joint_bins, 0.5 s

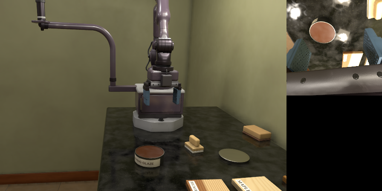R joints 17 15 9 132 -5 34 -11, 287 -44 183, 0 0 -100, -12 99 0, 94. Camera 1056 -203 375, -97 12 -22, 12 99 2

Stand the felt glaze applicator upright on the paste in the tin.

56 172 119 141 103 71 204 255
